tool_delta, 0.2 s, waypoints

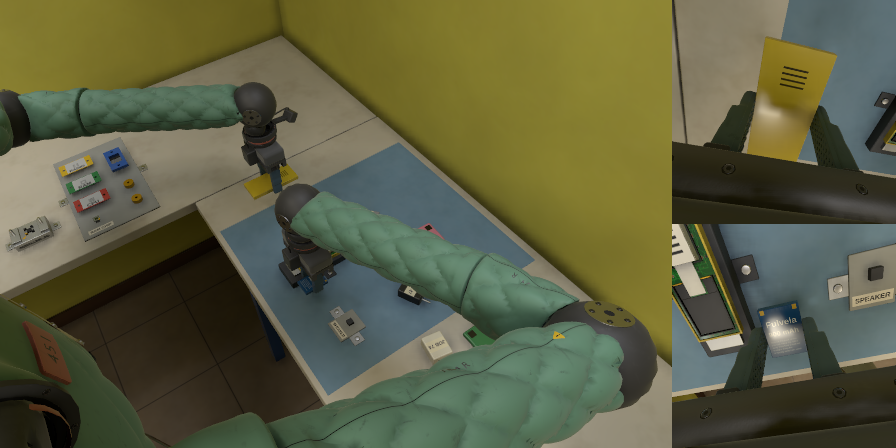R -105 863 590, 0 100 -2, 55 -1 -84, 35. L -203 826 843, 0 100 0, 54 0 -84, 52. Camera 922, -5 76 65, 100 6 0

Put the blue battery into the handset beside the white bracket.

R518461487497497500495 L500500500500500500490
